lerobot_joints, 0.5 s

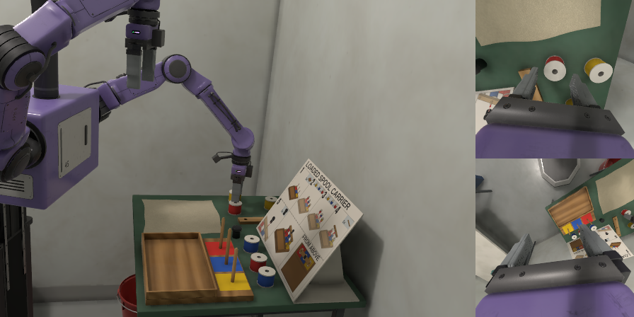R joints 156 32 75 89 26 -147 121, 339 -117 1355, 0 0 -100, 0 100 0, 94. L joints 126 25 -5 81 -2 -50 0, 539 436 872, 0 0 -100, 0 100 0, 64. Torso joints 762. Base. Camera 676 -1196 1569, -9 94 -32, 99 13 10
{"right_j1.pos": 156.5, "right_j2.pos": 31.7, "right_j3.pos": 75.3, "right_j4.pos": 89.0, "right_j5.pos": 25.9, "right_j6.pos": -146.8, "right_j7.pos": 120.7, "right_grip.pos": 100, "left_j1.pos": 126.0, "left_j2.pos": 25.4, "left_j3.pos": -5.3, "left_j4.pos": 80.7, "left_j5.pos": -1.8, "left_j6.pos": -50.1, "left_j7.pos": 0.1, "left_grip.pos": 68, "t1.pos": 762.1, "forward.pos": 0.0, "left.pos": 0.0, "turn_left.pos": 0.0}

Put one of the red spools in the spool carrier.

{"right_j1.pos": 156.5, "right_j2.pos": 31.6, "right_j3.pos": 75.3, "right_j4.pos": 89.0, "right_j5.pos": 25.9, "right_j6.pos": -146.8, "right_j7.pos": 120.7, "right_grip.pos": 100, "left_j1.pos": 122.3, "left_j2.pos": 25.7, "left_j3.pos": -4.5, "left_j4.pos": 79.4, "left_j5.pos": -2.3, "left_j6.pos": -47.4, "left_j7.pos": -0.9, "left_grip.pos": 68, "t1.pos": 762.1, "forward.pos": 0.0, "left.pos": 0.0, "turn_left.pos": 0.0}
